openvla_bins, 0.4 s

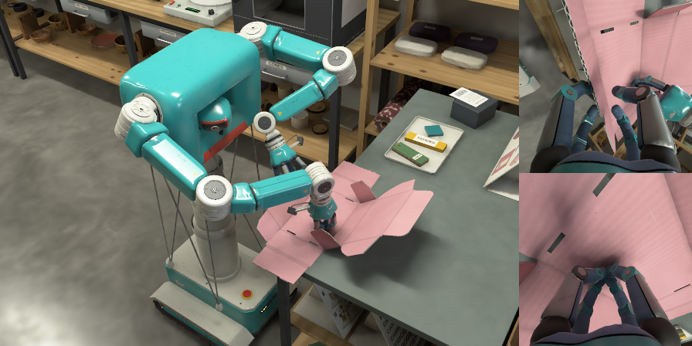R 192 157 1643, 15 66 74, 54 -68 50, 0, tips 0 -4 120, 5 0 120, 0 5 120, -5 0 121. L 115 32 1720, 47 88 12, 86 -42 -28, 30, tips 0 21 123, 26 0 124, 0 -22 123, -22 0 123. Base. Camera 1206, -6 -76 -65

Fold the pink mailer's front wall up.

128 128 128 128 128 128 0 128 128 128 128 128 128 128 128 128 128 128 128 153 132 108 144 118 137 60 128 128 128 125 128 127 128 128 128 128 128 128 128 128 128
